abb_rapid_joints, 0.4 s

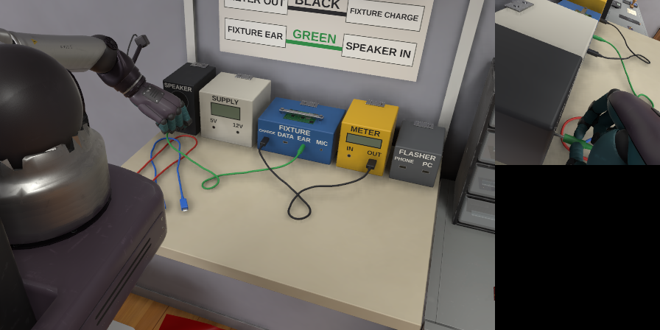R joints -57 98 -73 64 46 61 116, 642 121 28, 33 -6 -94, -16 -99 1, 0, tips 17 35 106, 19 53 108, 6 45 63, -10 43 56, -22 41 51. Torso joints 822. Base. Camera -256 -306 579, 80 23 -55, 28 -96 1
MoveAbsJ [-57.4,97.9,-73.4,64.3,46.2,61.3,115.9], vmax, fine, tool0;
g_MoveTo 0.0;
Set_thumb [17.2,34.5,106.4];
Set_index [18.8,53.4,108.4];
Set_middle [6.5,44.7,62.9];
Set_ring [-9.8,43.0,55.6];
Set_little [-21.7,41.4,50.8];
Set_torso [822.1];
Set_base [0.0,0.0,0.0];

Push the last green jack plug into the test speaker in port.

MoveAbsJ [-56.2,98.2,-74.2,62.4,46.4,62.5,116.6], vmax, fine, tool0;
Set_thumb [18.2,43.6,101.7];
Set_index [21.3,43.6,101.9];
Set_middle [6.5,44.8,62.9];
Set_ring [-10.1,42.4,56.0];
Set_little [-21.1,40.9,51.2];
Set_torso [820.3];
Set_base [0.1,-0.1,0.0];
